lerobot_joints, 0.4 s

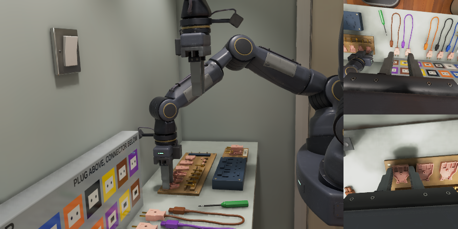R joints -24 70 8 60 -29 62 43, 553 71 25, 0 0 -100, 1 -100 0, 35. L joints -15 7 -9 87 -19 88 7, 413 270 326, -1 0 -100, 0 100 0, 30. Torso joints 514. Base. Camera 269 1054 417, 25 -95 -18, -97 -25 -5
{"right_j1.pos": -23.8, "right_j2.pos": 70.5, "right_j3.pos": 7.8, "right_j4.pos": 60.4, "right_j5.pos": -28.9, "right_j6.pos": 62.2, "right_j7.pos": 43.2, "right_grip.pos": 31, "left_j1.pos": -14.9, "left_j2.pos": 7.4, "left_j3.pos": -9.4, "left_j4.pos": 87.3, "left_j5.pos": -18.6, "left_j6.pos": 87.7, "left_j7.pos": 6.7, "left_grip.pos": 27, "t1.pos": 514.4, "forward.pos": 0.0, "left.pos": 0.0, "turn_left.pos": 0.0}

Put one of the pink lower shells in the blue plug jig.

{"right_j1.pos": -24.1, "right_j2.pos": 69.0, "right_j3.pos": 8.0, "right_j4.pos": 60.8, "right_j5.pos": -28.5, "right_j6.pos": 63.5, "right_j7.pos": 43.0, "right_grip.pos": 22, "left_j1.pos": -14.9, "left_j2.pos": 7.4, "left_j3.pos": -9.4, "left_j4.pos": 87.4, "left_j5.pos": -18.6, "left_j6.pos": 87.7, "left_j7.pos": 6.7, "left_grip.pos": 27, "t1.pos": 514.5, "forward.pos": 0.0, "left.pos": 0.0, "turn_left.pos": 0.0}
